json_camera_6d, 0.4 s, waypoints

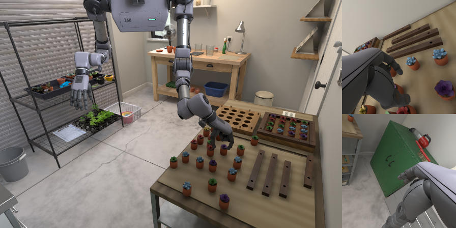R -425 -58 1008, 2 88 47, 6 46 -88, 96, tips 15 -12 123, 26 105 124, 5 106 125, -16 106 122, -40 102 103. L 222 140 872, 3 89 46, -100 -2 9, 29, tips 15 -16 124, 23 -77 126, 5 -44 75, -11 -40 66, -27 -37 60. Base. Camera 622, -2 -89 -46
{"right": {"position": [-0.425, -0.058, 1.008], "rotation": [0.998, -0.043, 0.044, 0.059, 0.465, -0.883], "gripper": 0.096, "thumb": [0.015, -0.012, 0.123], "index": [0.026, 0.105, 0.124], "middle": [0.005, 0.106, 0.125], "ring": [-0.016, 0.106, 0.122], "little": [-0.040, 0.102, 0.103]}, "left": {"position": [0.222, 0.140, 0.872], "rotation": [-0.091, 0.461, -0.882, -0.995, -0.020, 0.093], "gripper": 0.029, "thumb": [0.015, -0.016, 0.124], "index": [0.023, -0.077, 0.126], "middle": [0.005, -0.044, 0.075], "ring": [-0.011, -0.040, 0.066], "little": [-0.027, -0.037, 0.060]}, "base": [0.000, 0.000, 0.000]}

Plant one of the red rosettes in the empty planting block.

{"right": {"position": [-0.425, -0.058, 1.008], "rotation": [0.998, -0.043, 0.044, 0.059, 0.465, -0.883], "gripper": 0.096, "thumb": [0.015, -0.012, 0.123], "index": [0.026, 0.105, 0.124], "middle": [0.005, 0.106, 0.125], "ring": [-0.016, 0.106, 0.122], "little": [-0.040, 0.102, 0.103]}, "left": {"position": [0.194, 0.127, 0.897], "rotation": [0.376, 0.425, -0.823, -0.926, 0.195, -0.322], "gripper": 0.029, "thumb": [0.015, -0.016, 0.125], "index": [0.023, -0.077, 0.126], "middle": [0.005, -0.044, 0.075], "ring": [-0.011, -0.040, 0.067], "little": [-0.027, -0.038, 0.060]}, "base": [0.000, 0.000, 0.000]}
